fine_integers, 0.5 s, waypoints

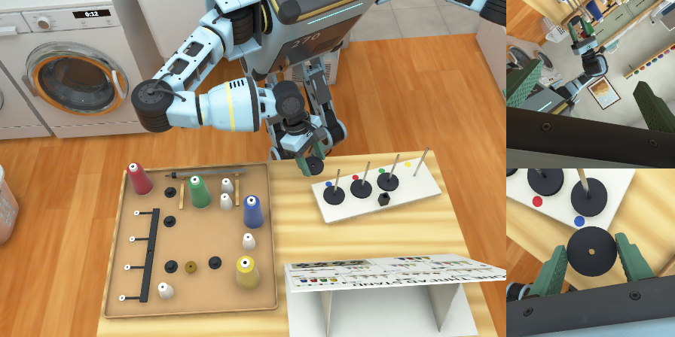R 446 -218 99, 38 17 -91, 42 -91 1, 57. L 616 184 317, -27 -89 -38, 50 -46 73, 110. Base. Camera 954 -587 1008, -52 20 -83, 44 89 -6
44560,-21778,9918,-29194,-6503,-6460,5682,61636,18354,31718,19764,3620,-6211,11000,0,0,0

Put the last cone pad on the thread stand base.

50236,-4381,15136,-30775,-205,-7034,4731,61600,18365,31698,19758,3618,-6209,11000,-11,24,-2
